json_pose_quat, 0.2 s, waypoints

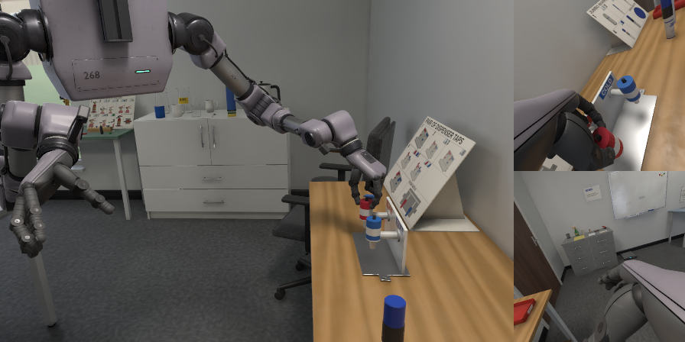R 455 -212 290, 68 29 -67, 38 -93 -2, 96, tips 15 -12 123, 26 105 124, 5 106 125, -16 106 122, -40 102 103. L 439 497 123, 0 0 -100, -98 -17 0, 16, tips 19 -25 124, 22 -67 124, 5 -44 63, -12 -42 56, -28 -40 52. Base. Camera 1054 -288 525, -78 55 -30, 58 81 -5
{"right": {"position": [0.455, -0.212, 0.290], "rotation": [0.088, -0.897, -0.170, -0.398], "gripper": 0.096, "thumb": [0.015, -0.012, 0.123], "index": [0.026, 0.105, 0.124], "middle": [0.005, 0.106, 0.125], "ring": [-0.016, 0.106, 0.122], "little": [-0.040, 0.102, 0.103]}, "left": {"position": [0.439, 0.497, 0.123], "rotation": [0.000, -0.766, 0.643, -0.001], "gripper": 0.016, "thumb": [0.019, -0.025, 0.124], "index": [0.022, -0.067, 0.124], "middle": [0.005, -0.044, 0.063], "ring": [-0.012, -0.042, 0.056], "little": [-0.028, -0.040, 0.052]}, "base": [0.000, 0.000, 0.000]}

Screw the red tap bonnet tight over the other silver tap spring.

{"right": {"position": [0.455, -0.211, 0.289], "rotation": [0.089, -0.897, -0.170, -0.398]}, "left": {"position": [0.439, 0.499, 0.122], "rotation": [0.002, -0.697, 0.717, 0.001], "gripper": 0.001, "thumb": [0.015, -0.049, 0.117], "index": [0.021, -0.049, 0.119], "middle": [0.005, -0.045, 0.063], "little": [-0.027, -0.039, 0.052]}}
